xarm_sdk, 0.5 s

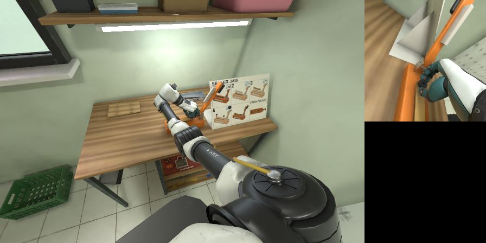R 519 -429 885, -9 -12 -99, -58 -80 15, 19, tips 14 30 124, 24 63 126, 6 63 125, -10 43 56, -22 42 51. Base. Head -34 45. Camera 77 -49 1449, 56 -39 -73, -56 -83 2
arm.set_servo_cartesian([518.6, -429.3, 885.0, 171.5, 0.2, -35.7])
arm.set_gripper_position(166)
arm.move_thumb(14.1, 29.5, 123.8)
arm.move_index(24.0, 63.3, 125.5)
arm.move_middle(6.3, 63.3, 124.5)
arm.move_ring(-10.0, 43.0, 55.9)
arm.move_little(-21.9, 41.9, 50.9)
base.move(0.0, 0.0, 0.0)
head.move(-34.1, 45.1)

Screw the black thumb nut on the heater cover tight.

arm.set_servo_cartesian([518.5, -430.6, 890.6, 171.5, -0.1, -11.2])
arm.set_gripper_position(259)
arm.move_thumb(13.9, 24.1, 123.9)
arm.move_index(24.2, 67.6, 125.5)
arm.move_middle(6.4, 67.7, 124.5)
arm.move_ring(-10.4, 42.6, 55.8)
arm.move_little(-21.1, 41.1, 50.8)
head.move(-33.9, 45.1)
